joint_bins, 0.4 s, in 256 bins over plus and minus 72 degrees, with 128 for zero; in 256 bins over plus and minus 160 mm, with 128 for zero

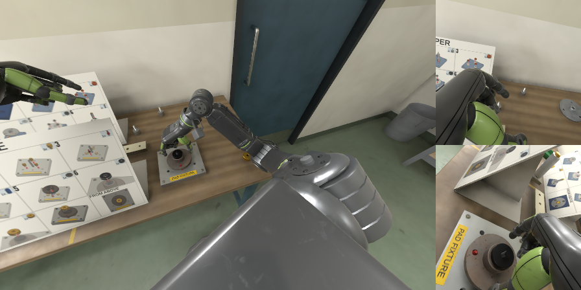R joints 32 29 -19 116 63 -95 -15, 431 -134 977, -2 3 -100, 50 87 2, 54, tips 15 0 125, 15 94 125, 7 44 74, -10 40 66, -21 38 59. L joints 91 38 -63 105 75 -64 85, 524 15 1236, 0 -73 -68, -100 -1 0, 40, tips 15 -9 124, 15 -85 125, 6 -43 74, -10 -40 66, -22 -39 59. Torso joints 457. Base. Head -39 51. Camera 83 -48 1421, 49 -40 -78, -63 -78 0

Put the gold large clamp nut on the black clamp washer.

128 146 141 137 149 124 131 96 128 134 128 128 122 128 128 128 128 128 128 128 128 128 128 128 128 128 128 128 128 128 106 128 128 128 128 128 128 128 128 128 128 128 128 128 128 128 127 128 128 128 128 128
